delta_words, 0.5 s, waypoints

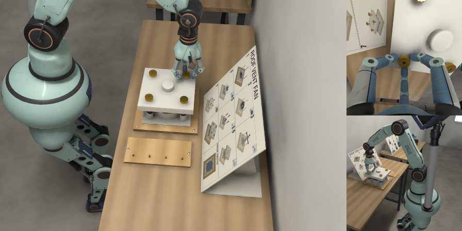R 59 936 982, -1 100 -1, -92 -1 39, 33, tips 0 -24 146, 21 12 146, -21 13 147. Base. Camera 1071, 1 77 64, 100 -1 0

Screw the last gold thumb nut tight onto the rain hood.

R right 0 cw 1 close 10t500506500i495497500m506496500 B500500500
